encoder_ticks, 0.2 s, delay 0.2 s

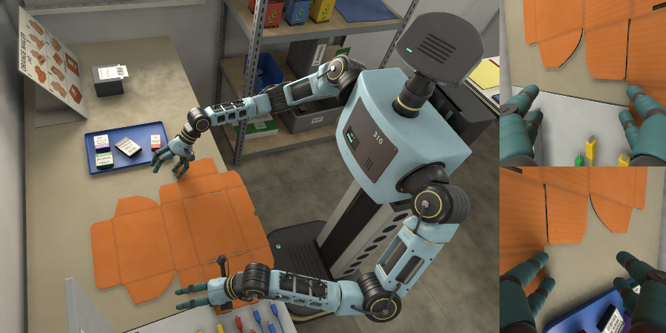R joints 25 32 -22 74 50 -51 -4, 626 -286 795, 58 26 -77, 79 4 61, 80, tips 19 -48 131, 19 48 131, -19 48 131, -19 -45 132. L joints 23 26 -30 87 28 -55 24, 609 184 803, 61 -21 -76, -79 -4 -62, 104, tips 19 60 131, 19 -60 131, -19 -60 131, -19 56 132. Torso joints 707. Base. Camera 677 474 1794, -28 -56 -78, -95 29 13
2329,2418,1801,2892,2619,1465,2008,80,19,-48,131,19,48,131,-19,48,131,-19,-45,132,2305,2344,1710,3032,2367,1425,2324,104,19,60,131,19,-60,131,-19,-60,131,-19,56,132,707,0,0,2048

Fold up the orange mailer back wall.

2181,2501,1836,3061,2646,1478,2043,81,19,-49,131,19,48,131,-19,48,131,-19,-58,129,2144,2404,1736,3236,2291,1393,2427,104,19,60,131,19,-60,131,-19,-60,131,-19,70,127,707,0,0,2048
